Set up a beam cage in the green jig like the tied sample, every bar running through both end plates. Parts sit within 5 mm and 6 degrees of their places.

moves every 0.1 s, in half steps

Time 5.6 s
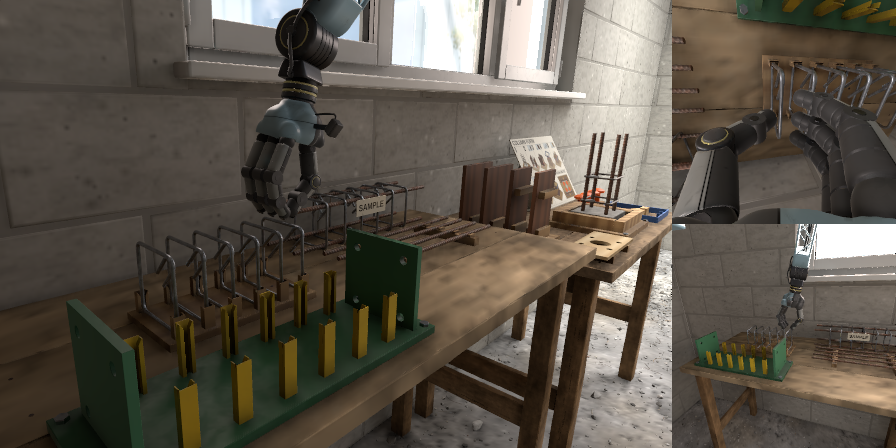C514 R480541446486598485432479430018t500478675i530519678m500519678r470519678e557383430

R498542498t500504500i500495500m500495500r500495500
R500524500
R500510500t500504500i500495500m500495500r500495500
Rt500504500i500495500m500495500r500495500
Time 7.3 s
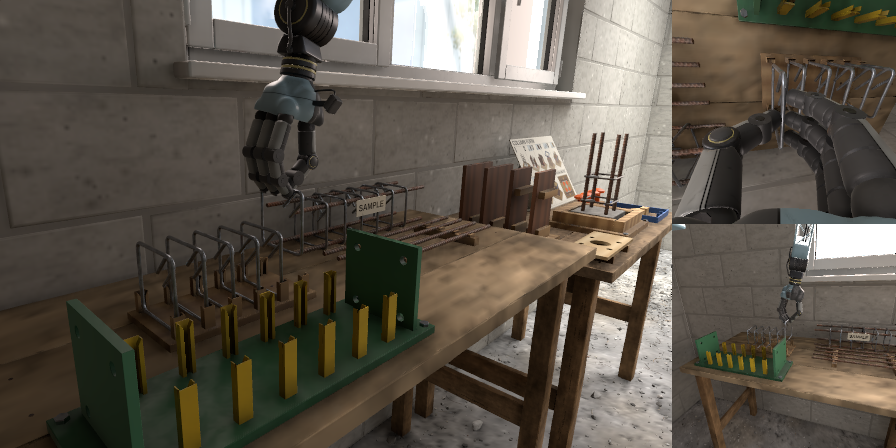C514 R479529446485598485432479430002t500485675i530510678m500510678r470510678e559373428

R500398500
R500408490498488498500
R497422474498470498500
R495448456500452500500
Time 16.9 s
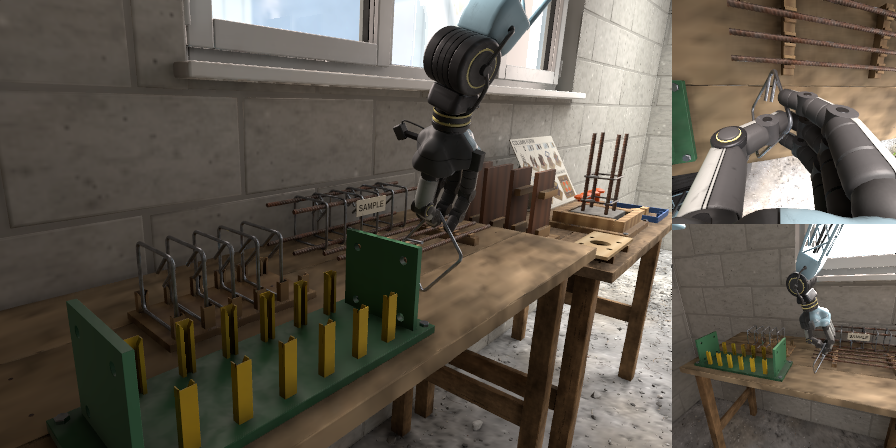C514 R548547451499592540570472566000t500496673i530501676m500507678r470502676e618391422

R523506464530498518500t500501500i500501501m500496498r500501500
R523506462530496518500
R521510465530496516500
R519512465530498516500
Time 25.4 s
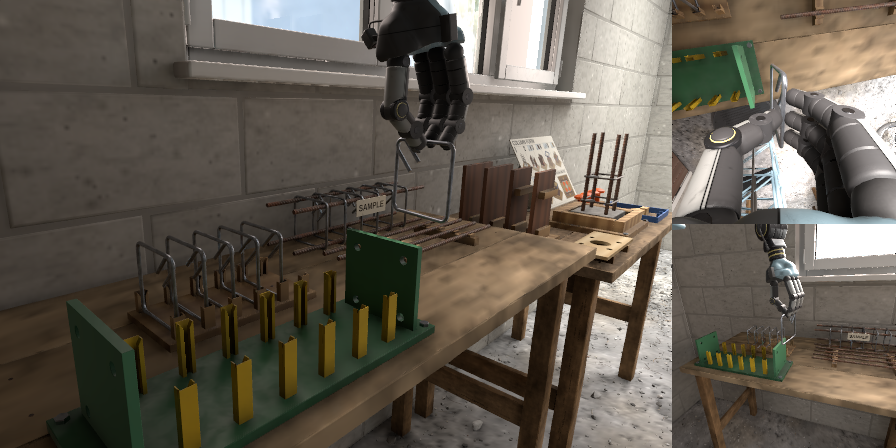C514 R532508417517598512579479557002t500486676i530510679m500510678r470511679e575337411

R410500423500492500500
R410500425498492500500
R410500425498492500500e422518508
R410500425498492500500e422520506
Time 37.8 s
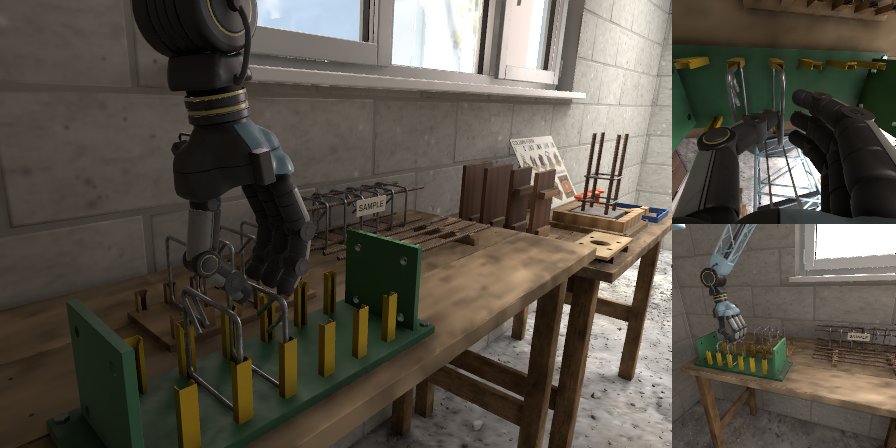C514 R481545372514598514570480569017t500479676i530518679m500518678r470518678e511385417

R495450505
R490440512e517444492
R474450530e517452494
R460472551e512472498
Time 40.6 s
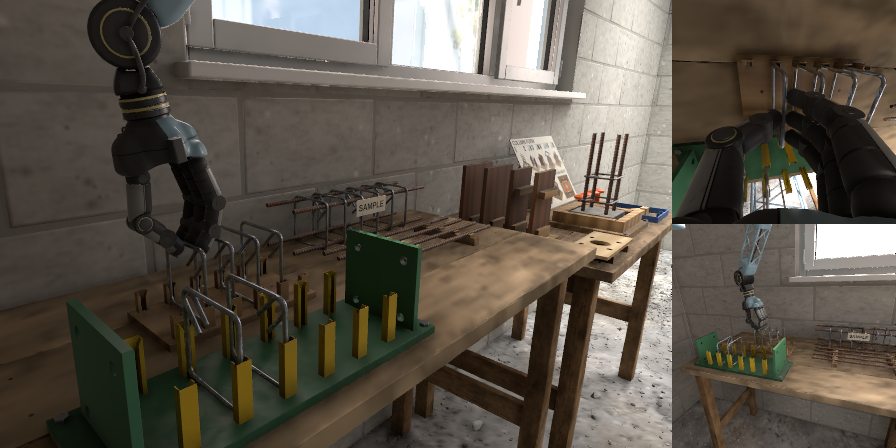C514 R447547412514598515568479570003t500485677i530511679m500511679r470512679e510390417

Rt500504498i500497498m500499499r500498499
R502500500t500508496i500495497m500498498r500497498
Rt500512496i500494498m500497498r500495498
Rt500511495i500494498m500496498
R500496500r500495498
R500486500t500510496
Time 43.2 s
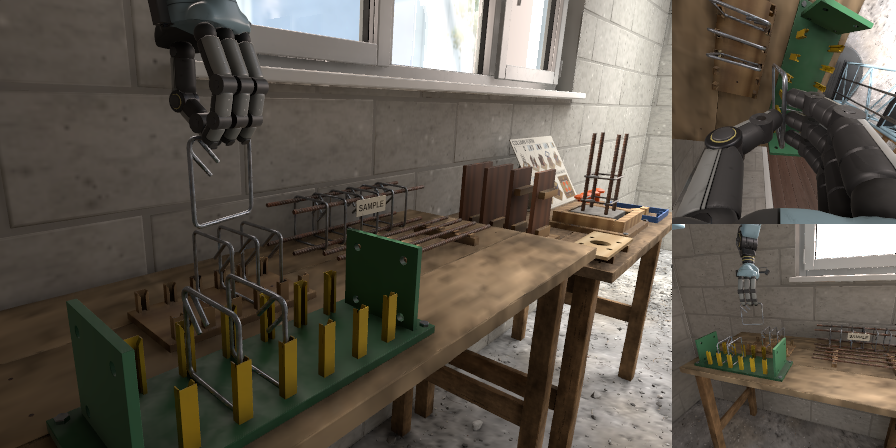C514 R466507400518598489582479447002t500486676i530511679m500511678r470511678e529353414

R533500481500564500500
R533500481500564500500
R532498479500566500500
R535498480498566500500
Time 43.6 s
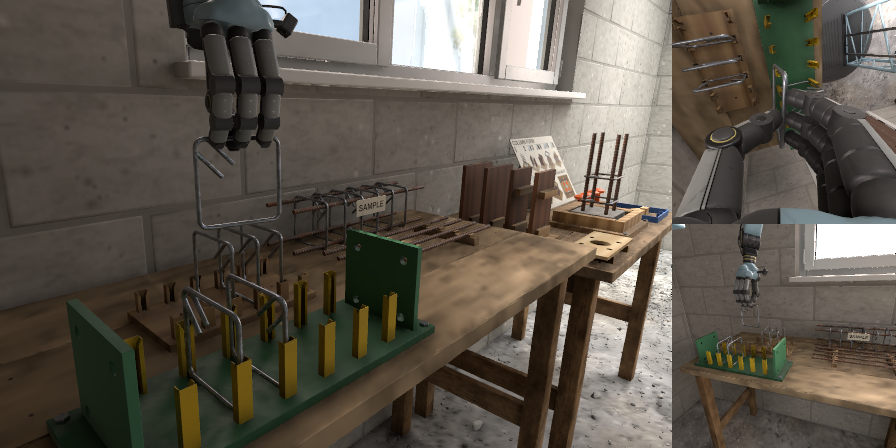C514 R473507395511598483549480415002t500486676i530511679m500511678r470511678e534347412

R535498480498566500500
R535500480498564500500
R532498479500564498500
R532498479500566498500
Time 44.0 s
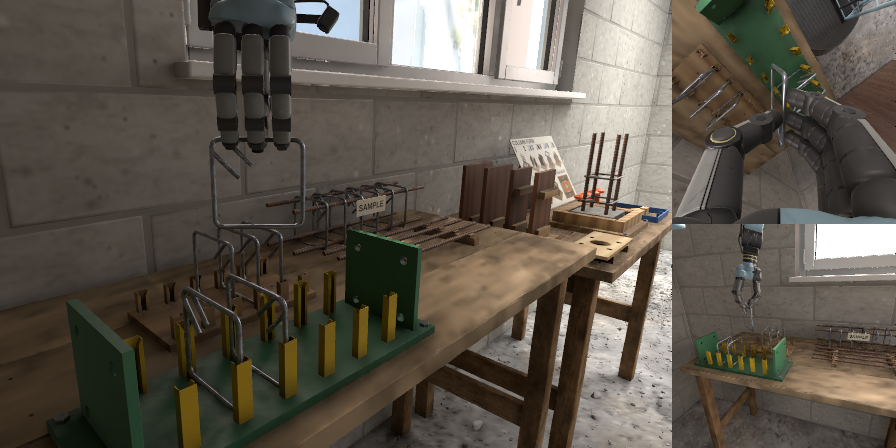C514 R479507391502598479505479402002t500486676i530511679m500511678r470511678e538341410

R532498479500566500500
R534500478500564500500
R534500478498564500500
R534498478498566500500e504474481
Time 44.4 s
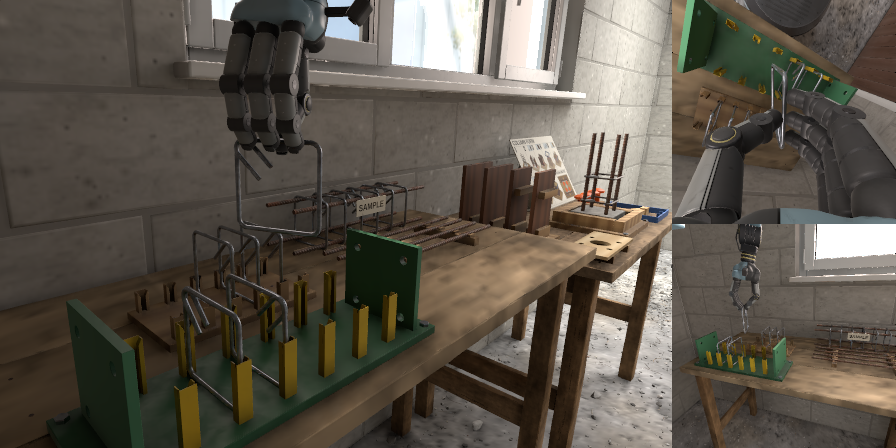C514 R486507387492598480460479411002t500486676i530511679m500511678r470511678e537334404

R533504481500564500500e498478482
R527526484500552500500e471500490
R519554486500538500500e442526498
R509576492500520500500
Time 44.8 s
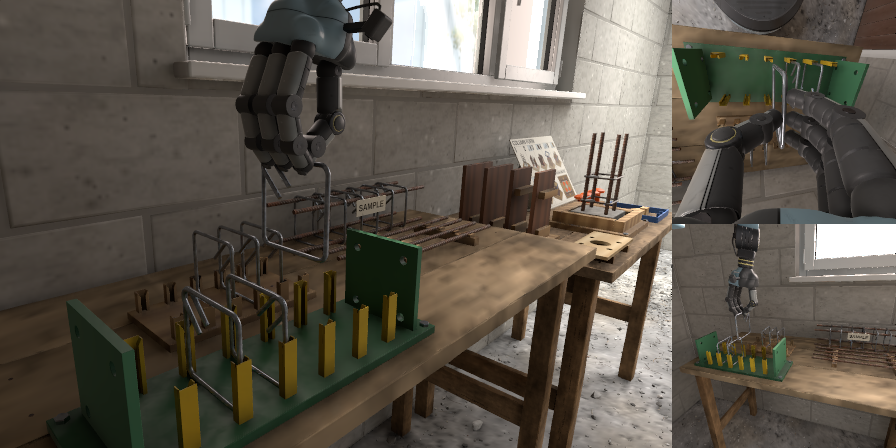C514 R491515384486598484432479430002t500486676i530511679m500511678r470511678e532334402

R503582497
R502564500
R502540500
R500518500
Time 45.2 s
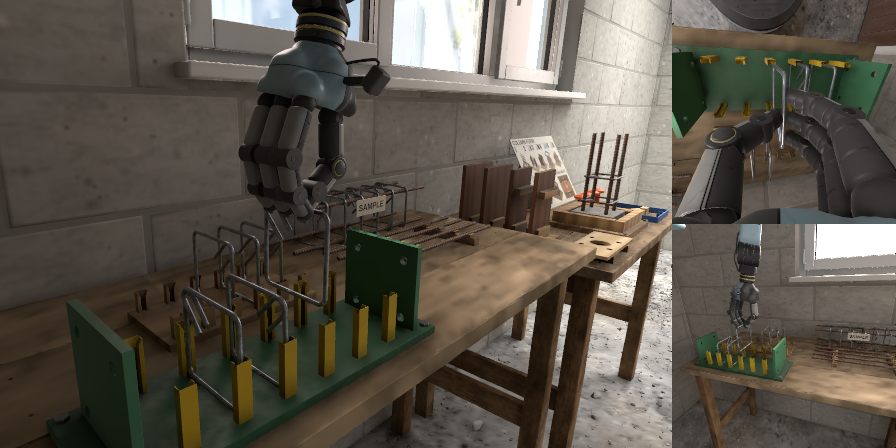C514 R491526384486598484432479430002t500486676i530511679m500511678r470511678e521345405

hold
hold
hold
R500506500502502498500r500495499
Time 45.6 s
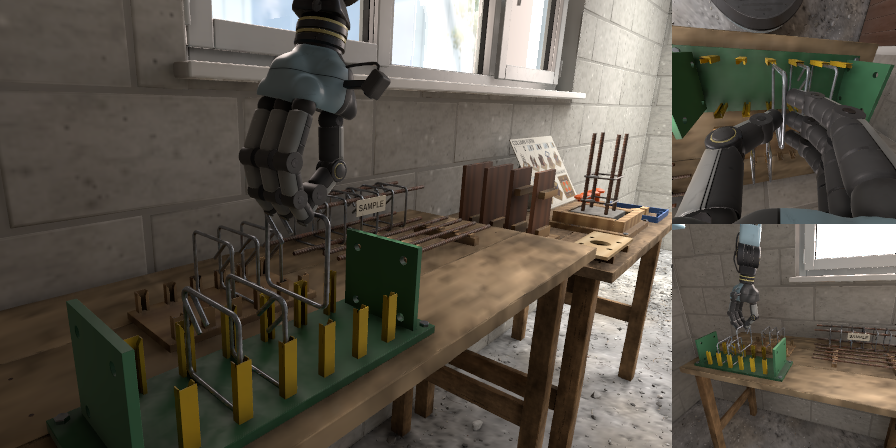C514 R491527384486598484432479430002t500486676i530511679m500511678r470511678e520345405

R498518502
R498528502502500498500
R500532502
R500540500
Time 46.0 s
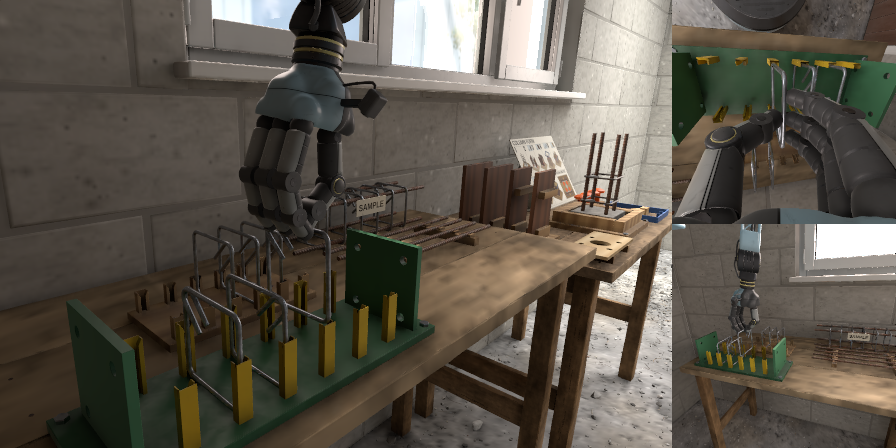C514 R491533384487598485431480430002t500486676i530510678m500511678r470512678e514349405

R500546500
R500552500
R500552500
R502546500
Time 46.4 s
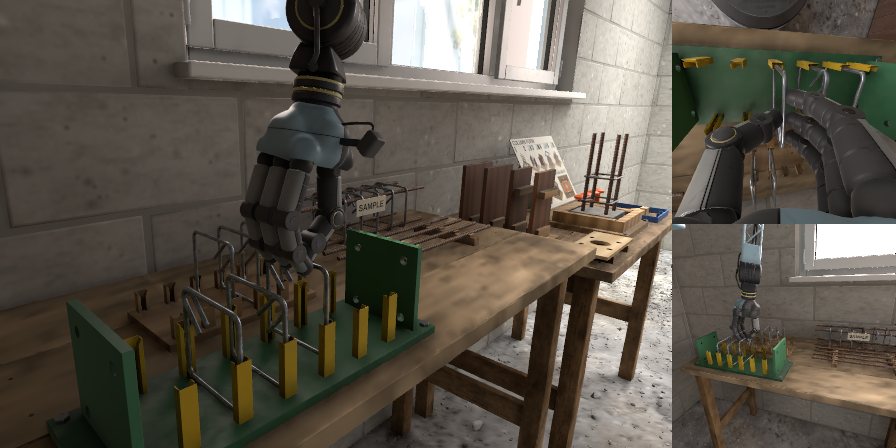C514 R491544384487598485431480430002t500486676i530510679m500511678r470511678e508360406

R500532500t500508497i500496498m500497499r500496498
R500516500t500503499i500498500m500499500r500499500
Rt500499500i500501500m500501500r500501500
hold
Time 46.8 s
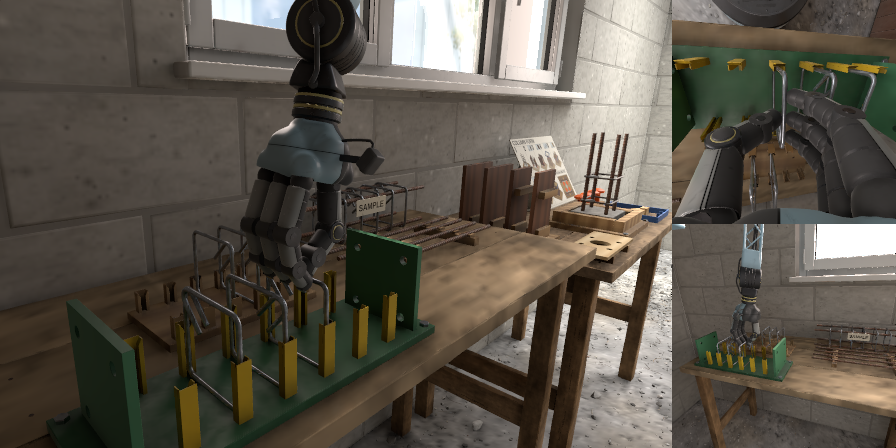C514 R491547384487598485431480430004t500485676i530512679m500512678r470512679e505364407

Rt500499500m500501500r500501500
R500500500t500499500i500501500m500501500r500501500
Rt500497500i500503500m500503500r500503500
Rt500493499i500507499m500506499r500506499
Rt500495499m500505499
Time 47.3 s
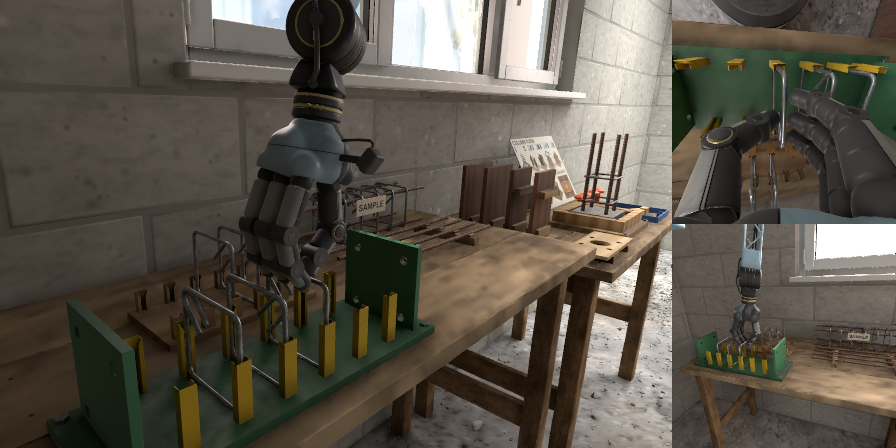C514 R491547384487598485431480430010t500482676i530514679m500515678r470515678e505364407

Rm500504500
Rt500499500i500502500
hold
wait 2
R500488500
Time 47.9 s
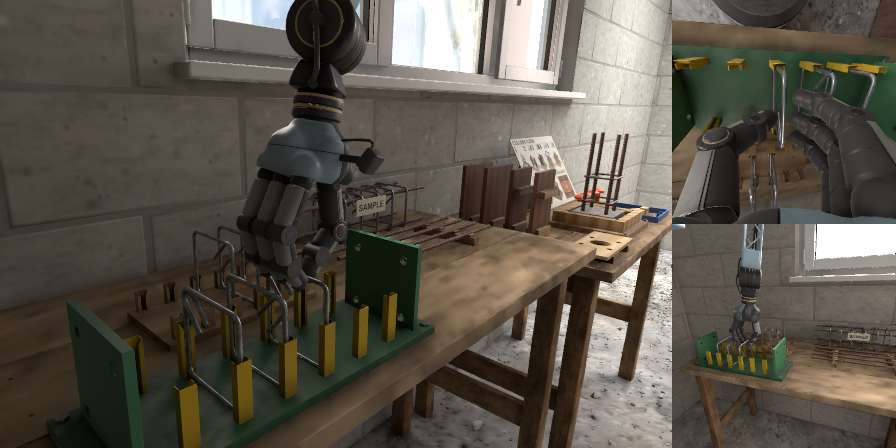C514 R491547384487598485431480430017t500479676i530519678m500519678r470519678e505364407

R500474500
R499454504
R496444511
R489450533
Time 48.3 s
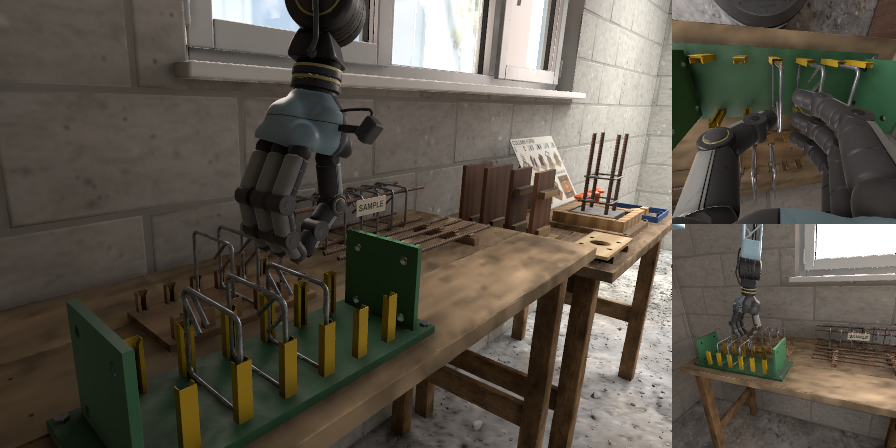C514 R490537386487598485431481430017t500479676i530519678m500519678r470519678e510356406

R483466553
R473484575
R468496589
R465500595
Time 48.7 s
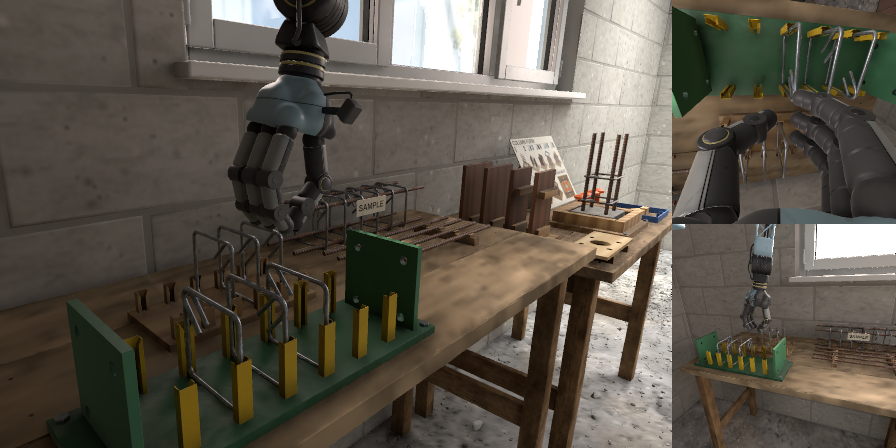C514 R485534401488598485431481430017t500479676i530519678m500519678r470519678e525355413

R464500600498500502500e573538544
R464500600e563540538
R464502598501500504500e554544533
R466500597
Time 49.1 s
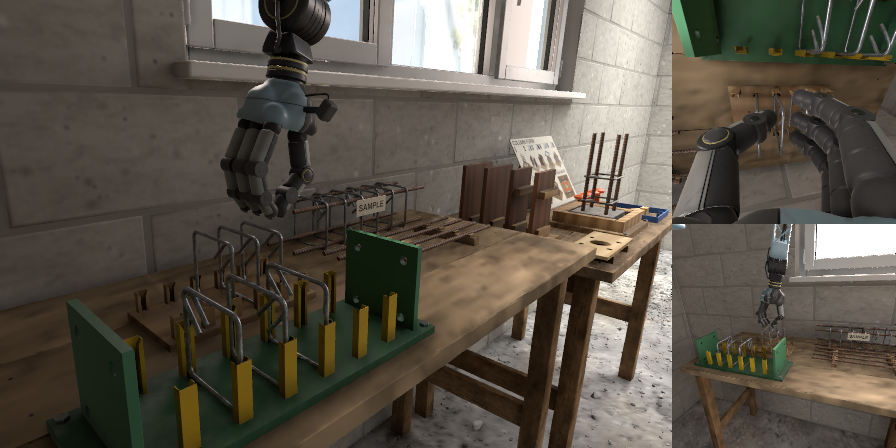C514 R477534422486598484432479430017t500479676i530519678m500519678r470519678e539363421

R469500593
R473504577
R478510558
R485518534
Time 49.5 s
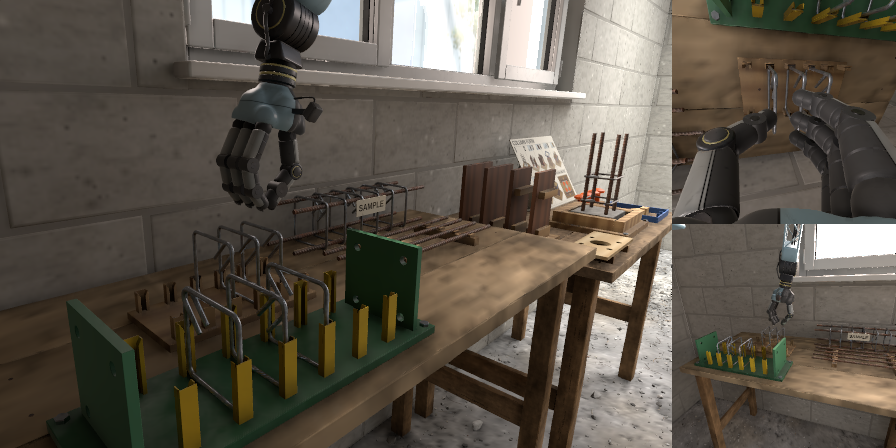C514 R472536436486598484432479430017t500479676i530519678m500519678r470519678e544372426

R493522516
R499516504
hold
hold
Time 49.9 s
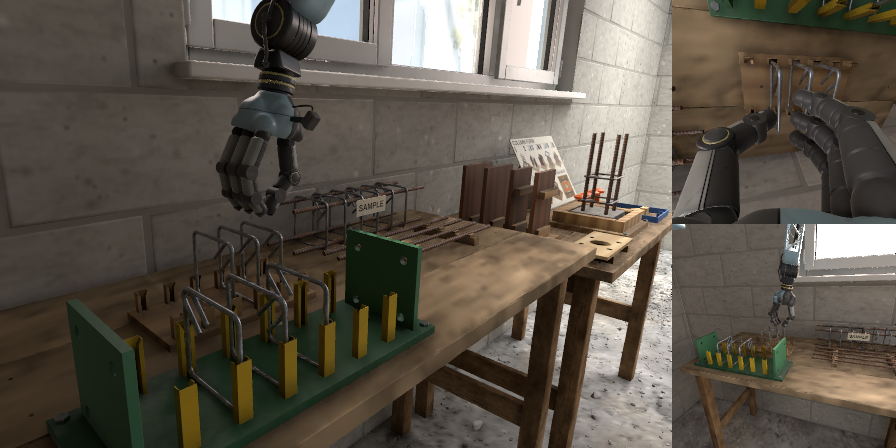C514 R471538438486598485432479430017t500479676i530519678m500519678r470519678e544376427

R502500498
hold
hold
R500508500
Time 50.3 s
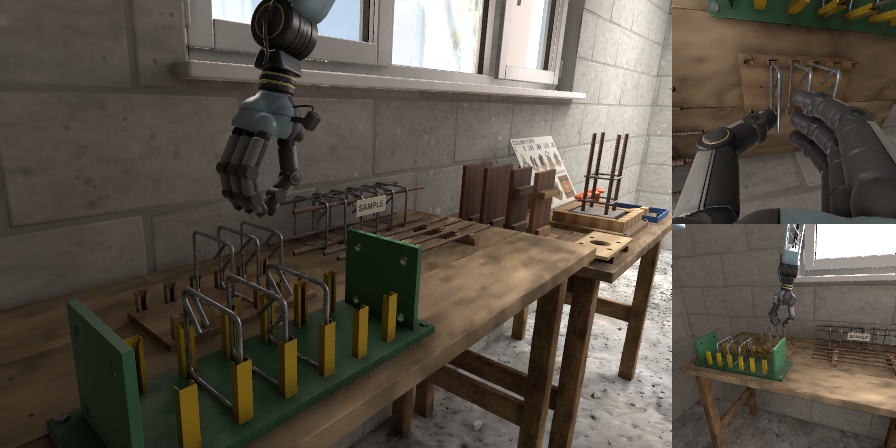C514 R471538438486598485432479430017t500479676i530519678m500519678r470519678e544375427

R500518500
R500532498
R500540498t500502500i500499500m500499500r500499500
R500536498t500505500i500495500m500496500r500496500
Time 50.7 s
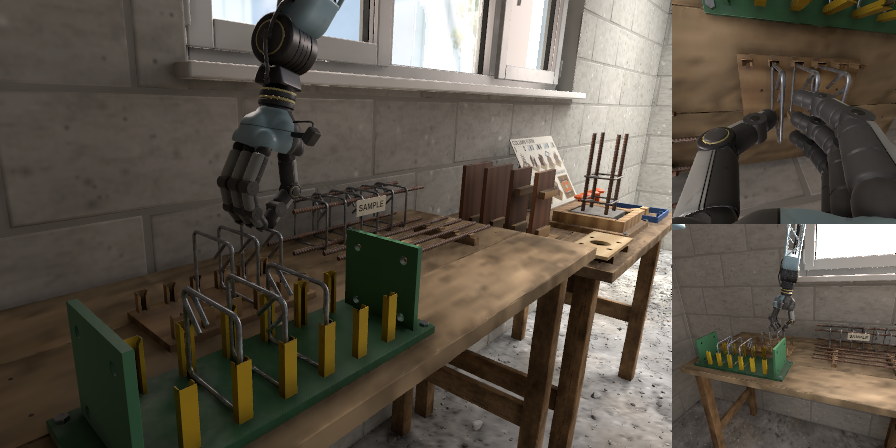C514 R471545437486598485432479430016t500480676i530518678m500518678r470519678e542380427

R500524500
R500512498t500505500i500495500m500496500r500496500
Rt500505500i500495500m500496500r500496500
Rt500505500i500495500m500496500r500496500
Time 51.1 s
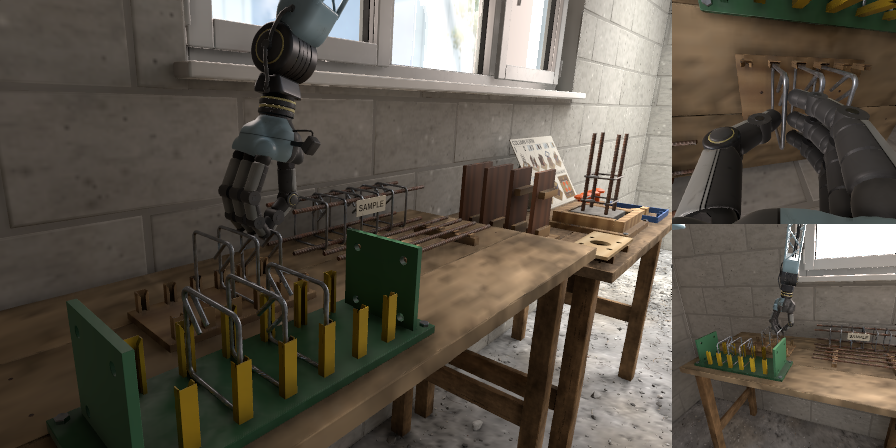C514 R471548437486598485432479430005t500485676i530513678m500513678r470514678e541383428

Rt500505500i500495500m500496500r500496500
Rt500499500i500500499m500495500r500495500
Rt500502499i500498499m500499500r500499500
Rt500506497i500497498m500498499r500498499
Rt500511495i500495498m500498498r500498498
R500498500t500512495i500494498m500496498r500496498
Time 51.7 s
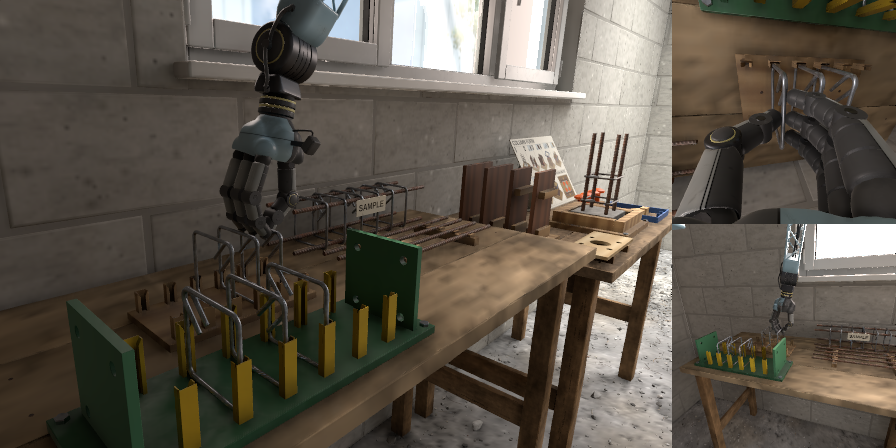C514 R471548437486598485432479430002t500486676i530511678m500512678r470512678e541383428

R500486500t500510496
R500470500
R500446500
R502428498
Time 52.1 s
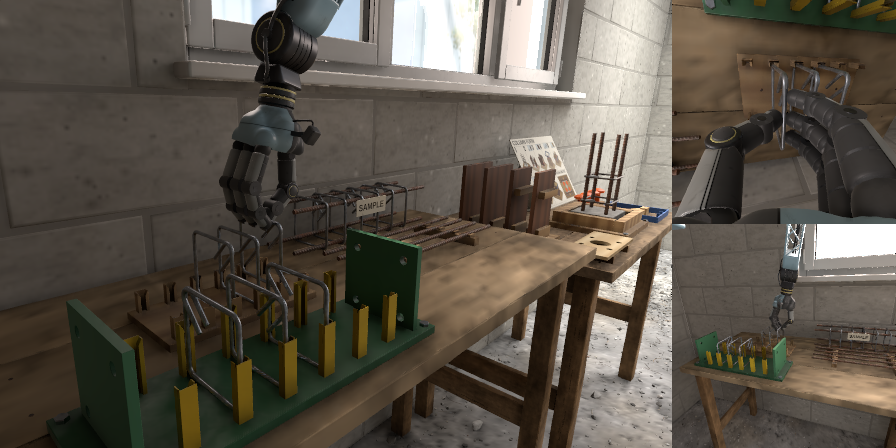C514 R471542437486598485432479430002t500487676i530511678m500512678r470512678e543378427

R509420486
R522426471
R538450447
R550476428
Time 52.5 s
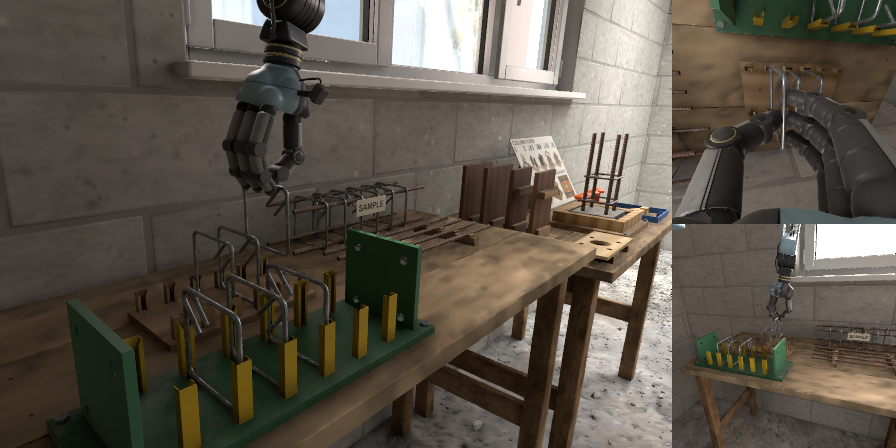C514 R476528432486598486432480430002t500487676i530511678m500512678r470512678e547363423

R559494414
R562498409
R566500406
R566500406
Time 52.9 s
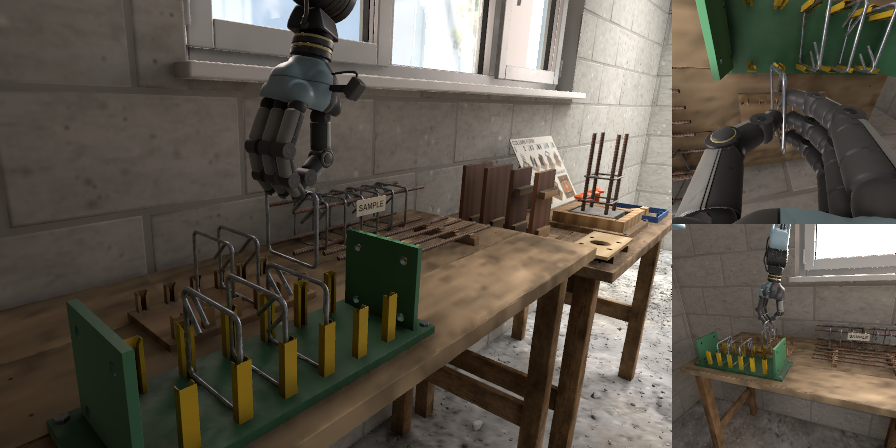C514 R488527413485598486432479430002t500487676i530511678m500512678r470512678e545353418

R563500411
R556500419
R542500440
R527500462
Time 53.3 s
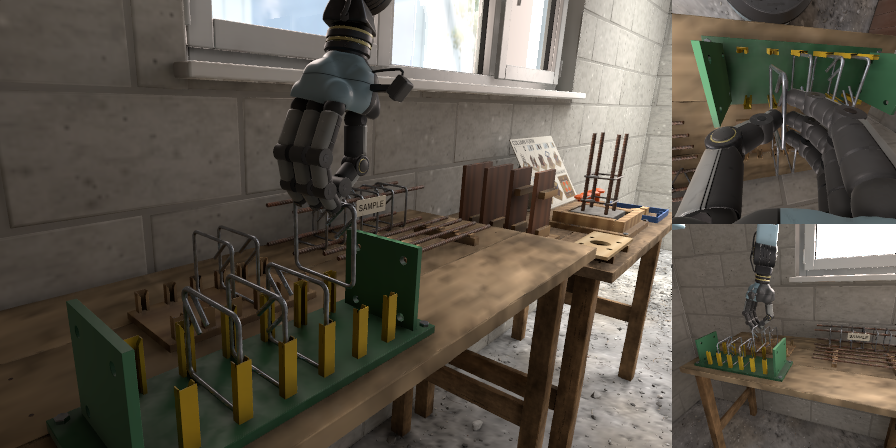C514 R500527397485598485432479430002t500487676i530511678m500512678r470512678e536347413

R513498483
hold
R500500500
hold
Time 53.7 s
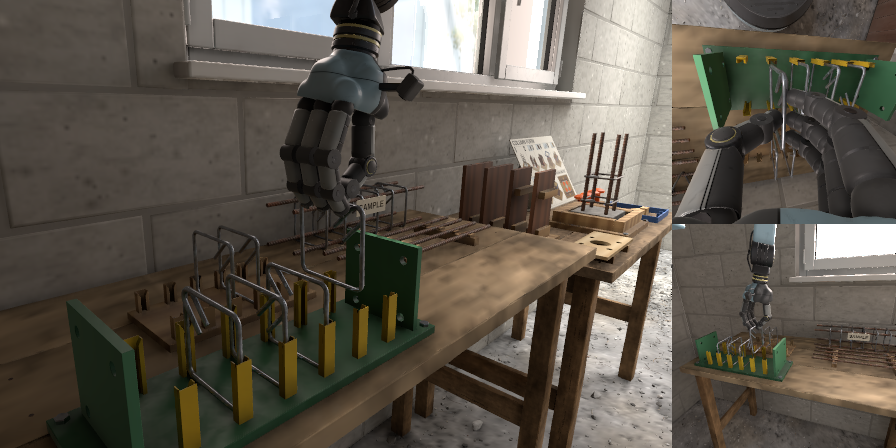C514 R502527395486598485432479430002t500487676i530511678m500512678r470512678e535346412

hold
hold
R500506500496502501500
R502514500494504501500
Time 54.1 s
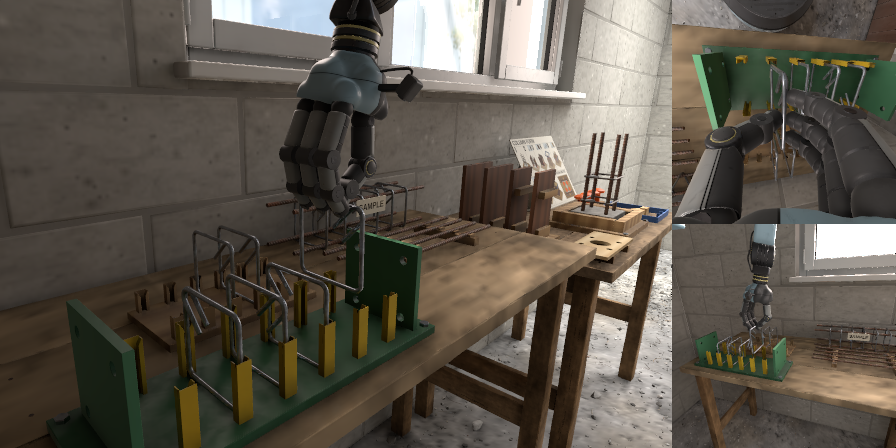C514 R501527395486598484431479430002t500487676i530511678m500512678r470512678e536347413

R502524502494504501500
R502532500
R498540498
R500548498
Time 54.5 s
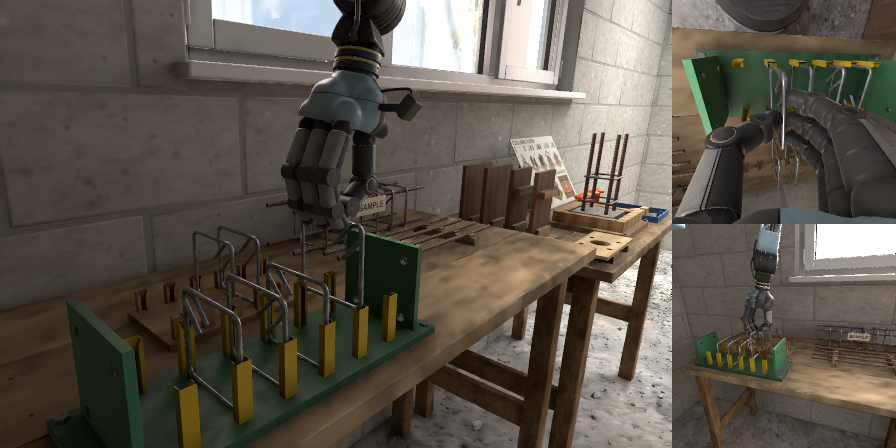C514 R502533395485597482430477432002t500487676i530511678m500512678r470512678e538354417

R500554500
R500554500
R500546500
R500534500t500506498i500496499m500497499r500496499
